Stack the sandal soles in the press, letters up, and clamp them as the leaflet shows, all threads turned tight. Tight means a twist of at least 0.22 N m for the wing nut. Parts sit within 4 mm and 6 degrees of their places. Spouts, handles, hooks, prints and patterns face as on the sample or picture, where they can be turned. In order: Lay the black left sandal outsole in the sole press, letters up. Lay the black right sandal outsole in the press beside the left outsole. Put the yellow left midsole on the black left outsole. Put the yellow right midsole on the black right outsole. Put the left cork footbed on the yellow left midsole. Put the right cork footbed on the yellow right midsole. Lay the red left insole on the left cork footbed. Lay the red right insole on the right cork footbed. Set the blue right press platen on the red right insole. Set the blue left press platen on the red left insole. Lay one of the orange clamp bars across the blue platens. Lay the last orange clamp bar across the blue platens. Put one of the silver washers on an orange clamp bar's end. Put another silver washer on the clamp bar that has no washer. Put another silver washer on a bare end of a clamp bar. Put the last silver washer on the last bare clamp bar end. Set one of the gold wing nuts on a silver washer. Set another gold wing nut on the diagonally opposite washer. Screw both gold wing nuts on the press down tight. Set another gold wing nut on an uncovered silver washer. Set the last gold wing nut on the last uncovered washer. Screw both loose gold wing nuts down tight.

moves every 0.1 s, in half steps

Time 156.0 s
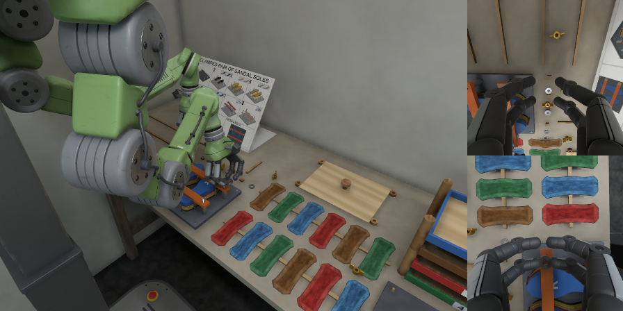C536 R494653429525594477433500426006t518487628i518509628m482515630r482484630e459600369 L462644491500600500567500574029t519522646i518477647m482477647r482523646e402592443

hold
R500500497
hold
hold
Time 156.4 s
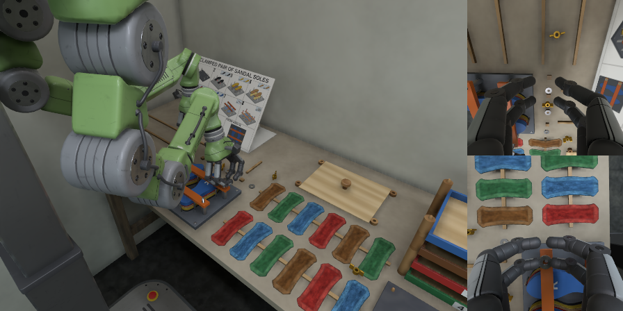C536 R494653429525594477433500426006t518487628i518509628m482515630r482484630e459600369 L462644491500600500567500574029t519522646i518477647m482477647r482523646e402592443

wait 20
R496502498
R496504498500498500500
hold
R499500499
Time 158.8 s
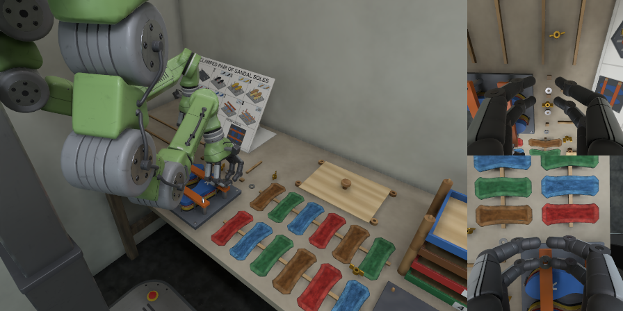C536 R494653429525594477434500425006t518487628i518509628m482515630r482484630e459600369 L462644491500600500567500574029t519522646i518477647m482477647r482523646e402592443

R499500499
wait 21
R499500499500500503500
R499502499
R500504497499502501500
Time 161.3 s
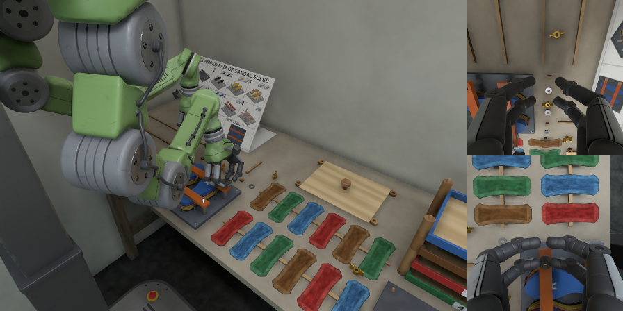C536 R494654429524594477434499425006t518487628i518509628m482515630r482484630e459600369 L462644491500600500567500574029t519522646i518477647m482477647r482523646e402592443

R500508497
R499512499
R499514499
R499514499
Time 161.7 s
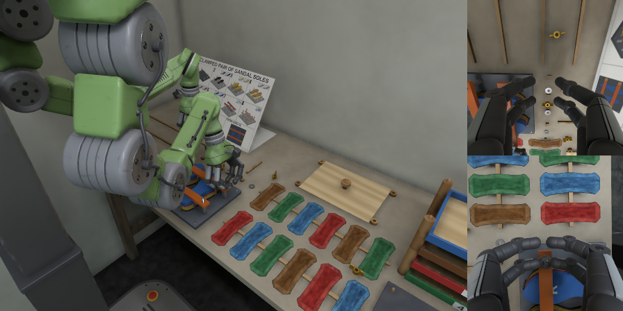C536 R494656429524594476433498425006t518487628i518509628m482515630r482484630e459601369 L462644491500600500567500574029t519522646i518477647m482477647r482523646e402592443

R499510499
R499506499
hold
hold
hold
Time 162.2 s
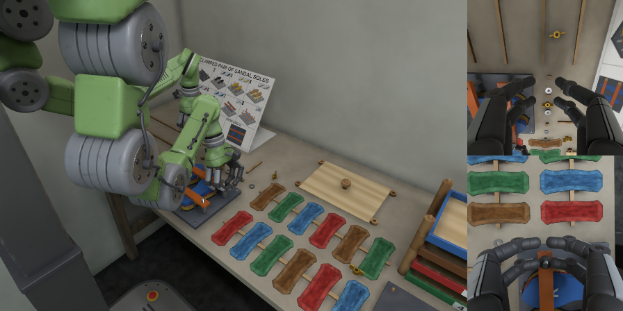C536 R494658429524594476433498425006t518487628i518509628m482515630r482484630e459601369 L462644491500600500567500574029t519522646i518477647m482477647r482523646e402592443

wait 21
R499498499
R499496499t500498501i500503501m500497498r500503498
Rt500493502i500509503m500503500r500497500
Rt500490502i500513503m500507500r500493500
R500498500i500511502m500508501r500492501
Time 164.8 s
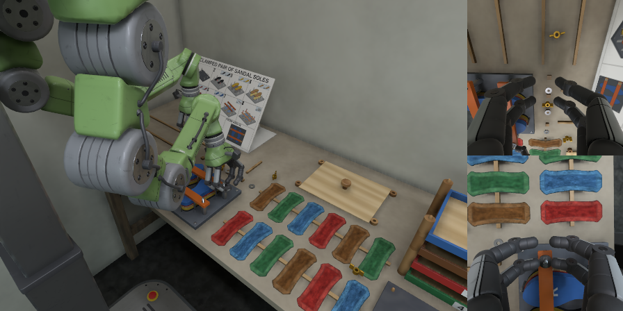C536 R494658429524594476433498426019t518481630i518516630m482517630r482482630e459601369 L462644491500600500567500574029t519522646i518477647m482477647r482523646e402592443

R501492499
R503474500500498500500r500498500
R511460506500496500500m500501500
R537472529500488500500
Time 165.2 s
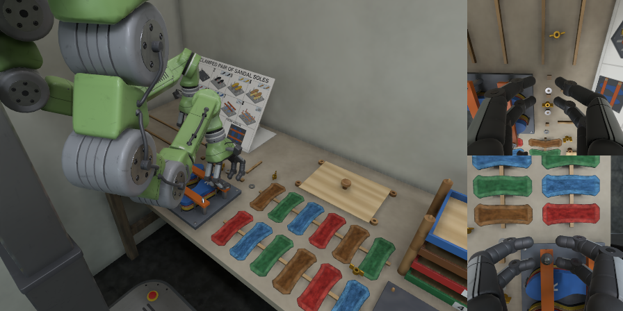C536 R495653430524594477434498425030t518477630i518523631m482523631r482477630e460600370 L462644491500600500567500574029t519522646i518477647m482477647r482523646e402592443

R565494549501482499500
R580516560501478499500
R582532561501476499500
R567546550503478497500
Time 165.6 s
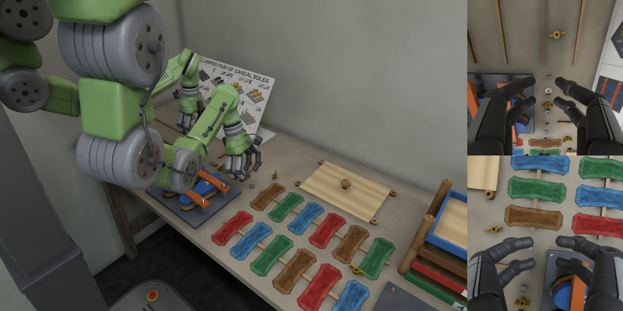C536 R511655442527594481447498415030t518477630i518523631m482523631r482477630e465600382 L462644491500600500567500574029t519522646i518477647m482477647r482523646e402592443

R548554535503482497500
R523554517503488497500
R507546505
R499528499
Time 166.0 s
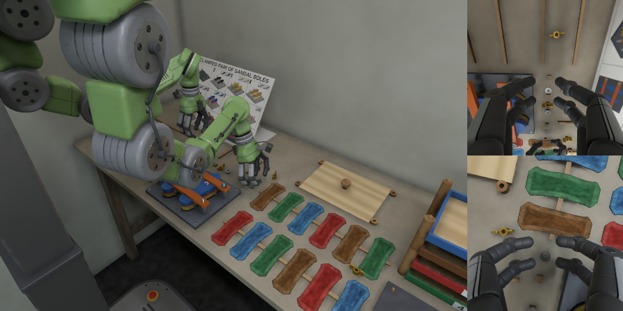C536 R518667447530594484454499411030t518477630i518523631m482523631r482477630e468602386 L462644491500600500567500574029t519522646i518477647m482477647r482523646e402592443

R499508499501498499500
hold
R499500499
R499502499
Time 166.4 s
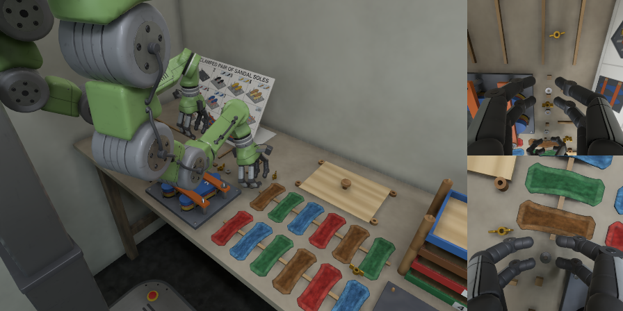C536 R518668447531594484455500411030t518477630i518523631m482523631r482477630e468602386 L462644491500600500567500574029t519522646i518477647m482477647r482523646e402592443

R499508499
R497514500
R497520500501500501500
R497520500
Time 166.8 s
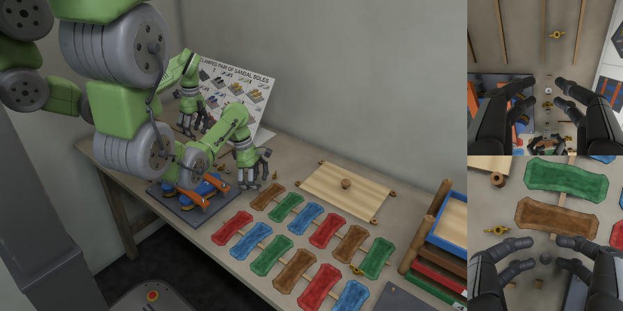C536 R517671447530594485455500411030t518477630i518523631m482523631r482477630e468603386 L462644491500600500567500574029t519522646i518477647m482477647r482523646e402592443

R499516499
R499510499
R499504499
hold
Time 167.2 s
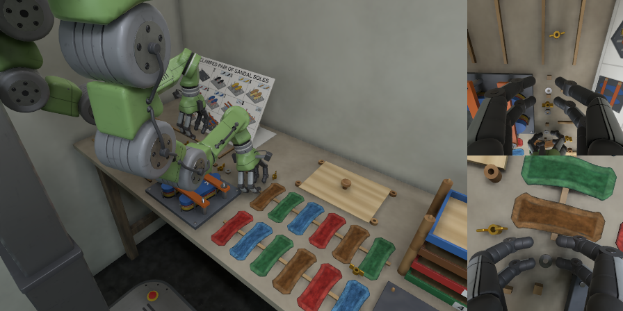C536 R517674447530594485455500411030t518477630i518523631m482523631r482477630e468603386 L462644491500600500567500574029t519522646i518477647m482477647r482523646e402592443

hold
R500500497t500506500i500494500m500494500r500505500
R500502497t500512500i500489500m500489500r500511500
R499504499i500488500m500488500r500512500
R499506499t500500499i500498499m500498499r500502499
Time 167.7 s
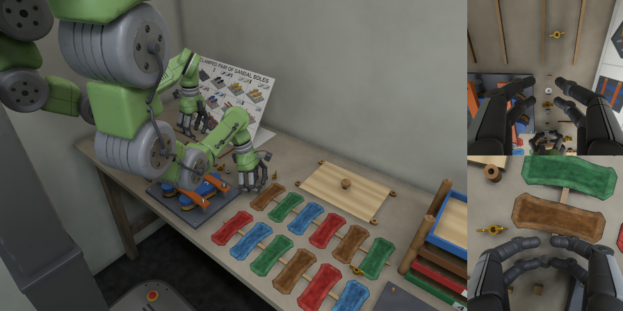C536 R517674447530594485455500411009t518488630i518513631m482516631r482484631e468603387 L462644490500600500567500574029t519522646i518477647m482477647r482523646e402592443

Rt500499498i500497497m500496497r500504497
Rt500499499i500498497m500495497r500505497
Rt500503498i500495497m500493497r500507497
Rm500493498
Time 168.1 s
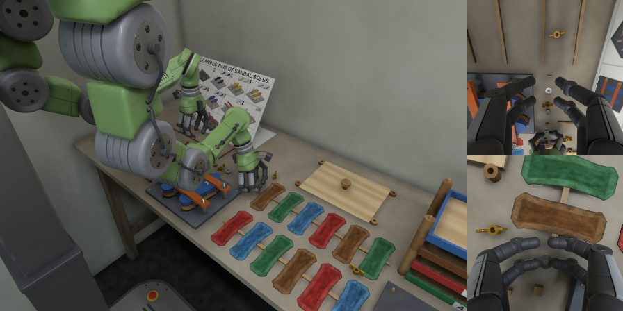C536 R517674447530594485455500411008t518487628i518510627m482516629r482484629e468603387 L462644490500600500567500574029t519522646i518477647m482477647r482523646e402592443

R499496499t500502500
R499488499t500501500i500499500
R499470499m500493497
R496452496
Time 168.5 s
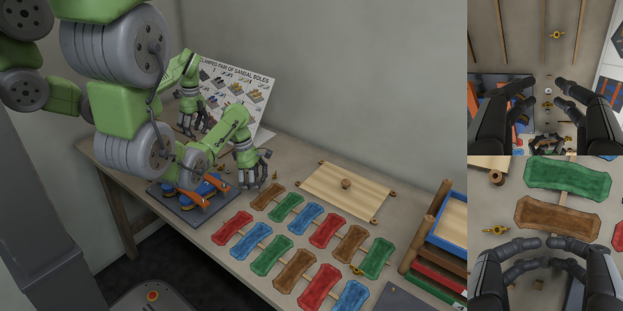C536 R517670447530594485455500411005t518488628i518509627m482516630r482484630e468603386 L462644491500600500567500574029t519522646i518477647m482477647r482523646e402592443

R484434485500504500500
R468422470499510499500
R446430449499514499500
R427446434499516501500
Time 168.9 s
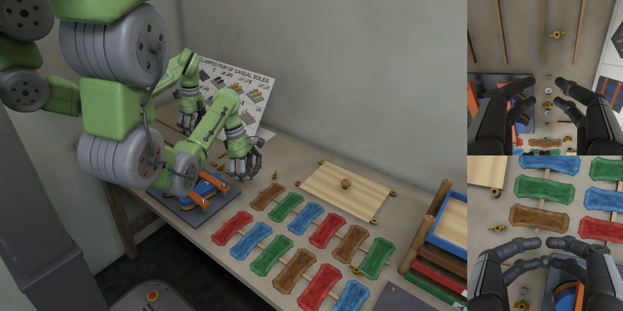C536 R509655439529594483449501414005t518488628i518509627m482516630r482484630e464601379 L462644491500600500567500574029t519522646i518477647m482477647r482523646e402592443

R418458426499516501500
R416466425499518501500
R416472422497518500500
R418476423497516500500
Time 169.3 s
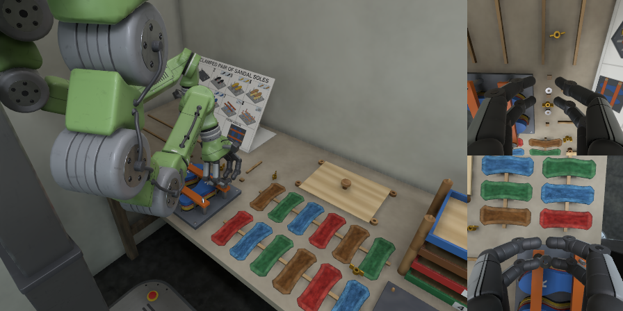C536 R491648423527594480439501421005t518488628i518509627m482516630r482484630e458599363 L462644490500600500567500574029t519522646i518477647m482477647r482523646e402592443

R422488428499514501500e491476430 Le500502500
R431504438497512503500
R457526461
R482540483
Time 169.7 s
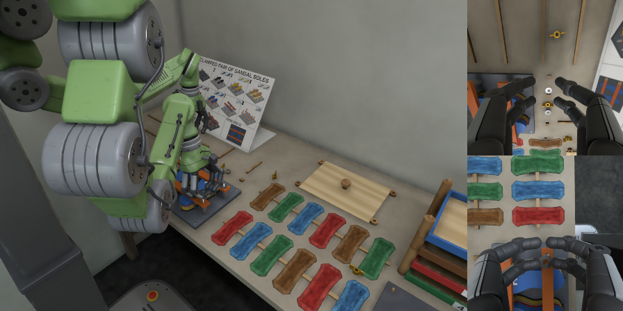C536 R479650412526594478434500425005t518488628i518509627m482516630r482484630e457596350 L462644490500600500567500574029t519522646i518477647m482477647r482523646e402592443

R496528496
R499510499
hold
hold
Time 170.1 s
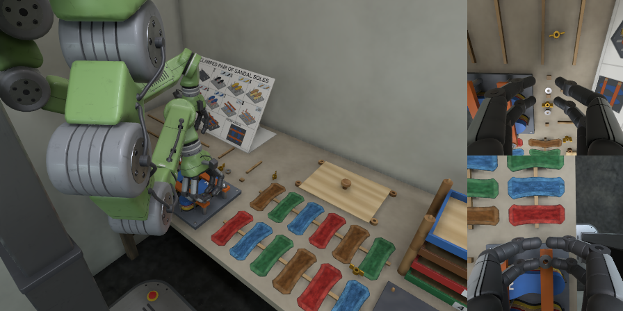C536 R479653412525594477434500425005t518488628i518509627m482516630r482484630e457598350 L462644491500600500567500574029t519522646i518477647m482477647r482523646e402592443

hold
hold
hold
hold
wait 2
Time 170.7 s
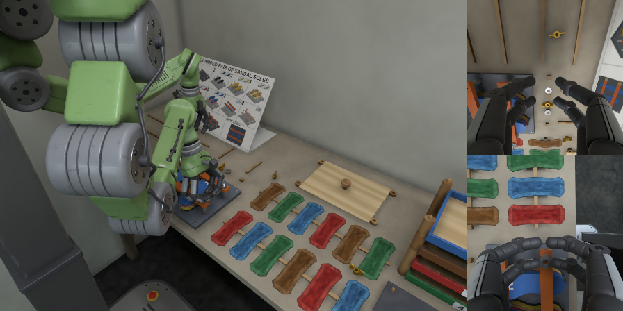C536 R479653412525594477434500425005t518488628i518509627m482516630r482484630e457598350 L462644491500600500567500574029t519522646i518477647m482477647r482523646e402592443

hold
hold
hold
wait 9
R496502498
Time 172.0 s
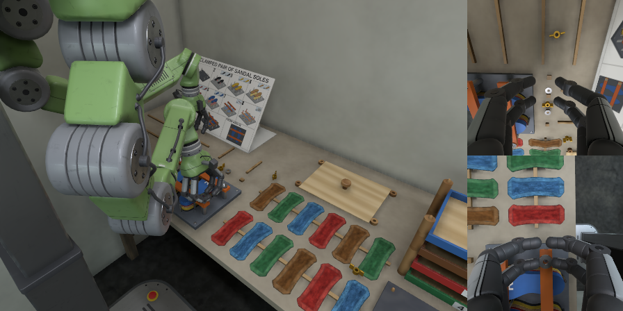C536 R479653412525594477434499425005t518488628i518509627m482516630r482484630e457598350 L462644491500600500567500574029t519522646i518477647m482477647r482523646e402592443

R494504500499502499500
hold
R497500500
hold
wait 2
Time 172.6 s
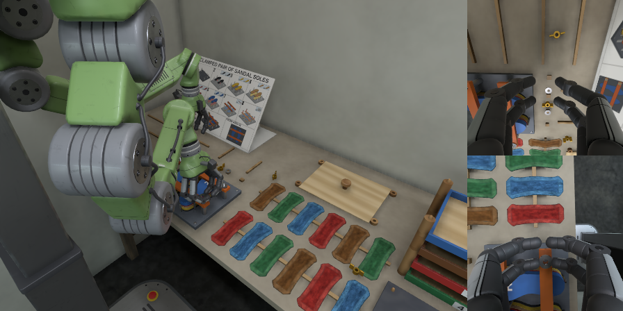C536 R478653412525594476433499426005t518488628i518509627m482516630r482484630e457598350 L462644490500600500567500574029t519522646i518477647m482477647r482523646e402592443

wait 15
R500500497
hold
R499504499
R499508499
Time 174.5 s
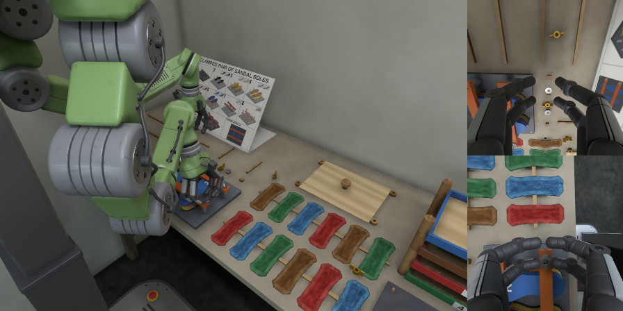C536 R479654412525594476433499426005t518488628i518509627m482516630r482484630e457598350 L462644491500600500567500574029t519522646i518477647m482477647r482523646e402592443

R499512499
R499514499
R499514499
R499512499
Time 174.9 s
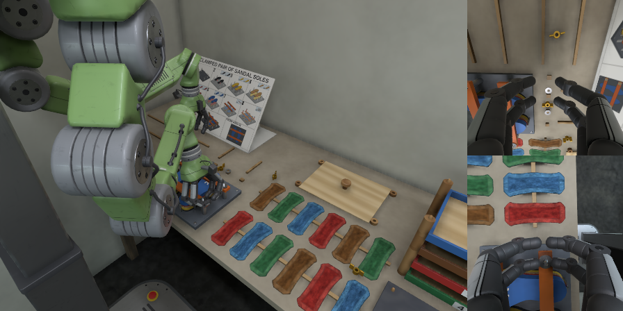C536 R479657412525594476433499426005t518488628i518509627m482516630r482484630e457600350 L462644491500600500567500574029t519522646i518477647m482477647r482523646e402592443

hold
hold
hold
hold
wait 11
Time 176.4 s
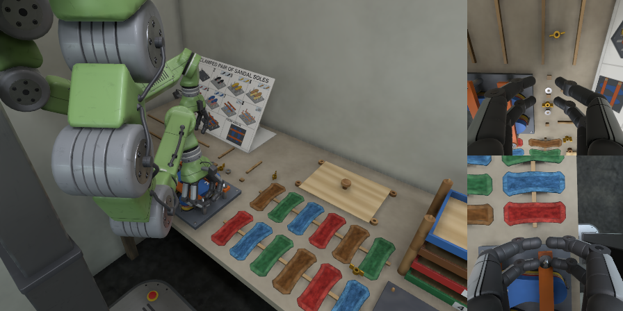C536 R479658412525594476433499426005t518488628i518509627m482516630r482484630e457600350 L462644490500600500567500574029t519522646i518477647m482477647r482523646e402592443

hold
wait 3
L473498521
R499498499t500497501i500504501m500497498r500503498 L447498545
Rt500492502i500510503m500502500r500497500 L438500553499500499500
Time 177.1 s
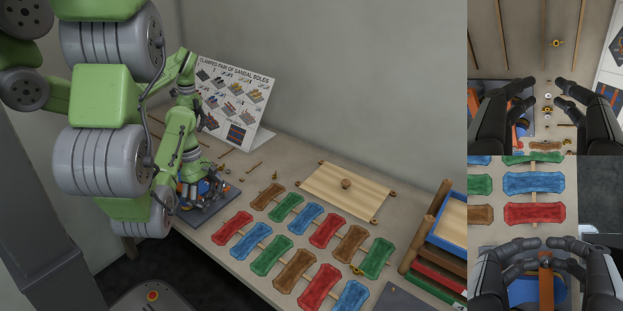C536 R479658412525594476433499426006t518488628i518509627m482516630r482484630e457600350 L457644495500600500567500574029t519522646i518477647m482477647r482523646e400592444

Rt500490502i500513503m500506500r500494501 L444500548
R499496499m500507501r500493502 L466500528
R500492500m500505501r500495501 L488498508
R505472503507498507500
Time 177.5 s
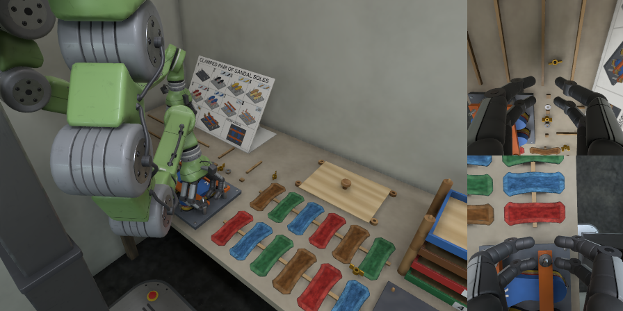C536 R479657412525594476433499426027t518478630i518521630m482522631r482478631e457600350 L449644502501600499567500574029t519522646i518477647m482477647r482523646e398592445

R512454508515498514500
R525452518521500524500
R535458530527500530500
R543464539526502525500
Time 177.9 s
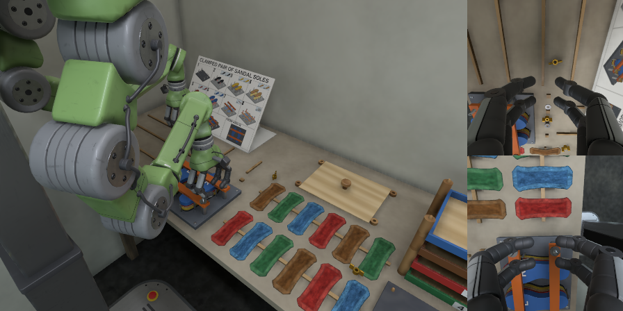C536 R483648417509599491434499425029t518478630i518522630m482522631r482477631e454598350 L449644502500600500567500574029t519522646i518477647m482477647r482523646e398592445

R540470539520500520500 L500500500
R524482524511500512500
R510494508
hold
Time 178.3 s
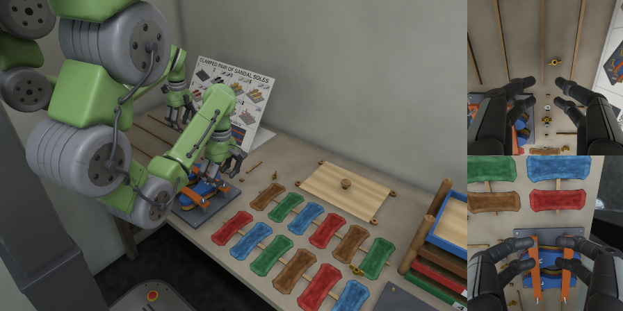C536 R489644423499600500433500425029t518478630i518522630m482522631r482477631e454598356 L449644502500600500567500574029t519522646i518477647m482477647r482523646e399592445

hold
hold
hold
R499504499e500506500 L500504500e500498500
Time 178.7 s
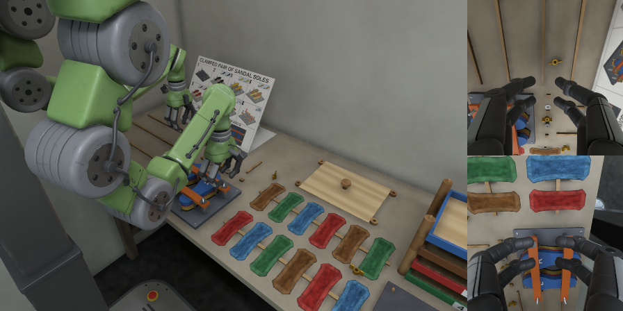C536 R489644423500600500433500425029t518478630i518522630m482522631r482477631e454598356 L449644502500600500567500574029t519522646i518477647m482477647r482523646e399592445

R499516499e500518500 L500516500e500508500
R499530499e499526499 L499528499e500524500
R499532499e499530499 L497532497e500530500
R499522499e500526500 L499522499e500526500
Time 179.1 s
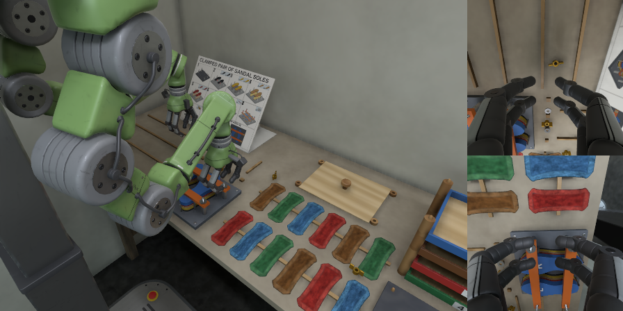C536 R489649423500600500433500425029t518478630i518522630m482522631r482477631e454603356 L449650502500600500567500574029t519522646i518477647m482477647r482523646e398596445

R499508499e501516501 Le501516501
Re500504500
hold
hold
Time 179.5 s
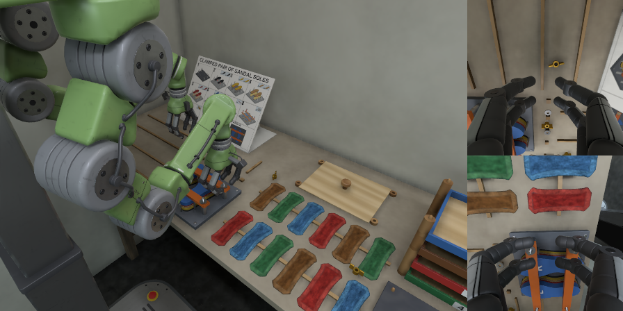C536 R489650423500600500433500425029t518478630i518522630m482522631r482477631e454605356 L449651502500600500567500574029t519522646i518477647m482477647r482523646e398598445

hold
Lt500502501i500498500m500498500r500502500
Lt500512504i500488503m500488503r500512503
Lt500529505i500471504m500471504r500529504
Lt500543501i500457501m500459501r500540502
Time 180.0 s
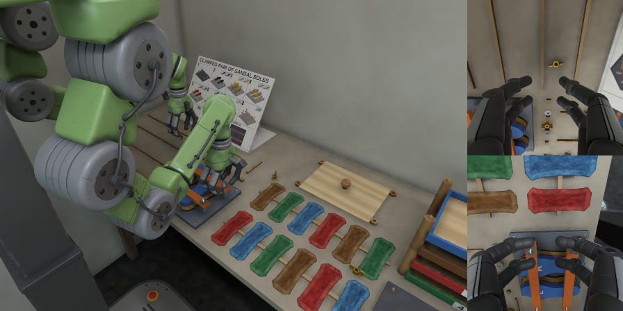C536 R489650423500600500433500425029t518478630i518522630m482522631r482477631e454605356 L449651502500600500567500574052t519534650i518466649m482467650r482533649e398598445

Lt500540497i500460497m500460497r500540497
Lt500524496r500527496
Lt500511497i500488497
hold
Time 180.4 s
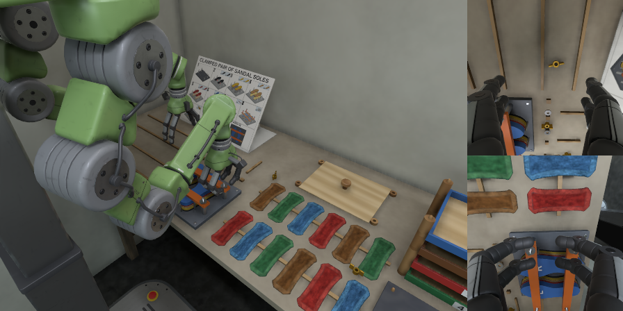C536 R489650423500600500433500425029t518478630i518522630m482522631r482477631e454605356 L449651502500600500567500574126t519573648i518428647m482428647r482573647e398598445

Lm500498499
R501502510499502499500t500499501 L496498501t500491500i500505500m500504500r500496500
R502506538497506497500 L490496507t500487500i500510500m500510500r500490500
R506510570493514493500i500501500 L484496512i500511500m500512500r500489500
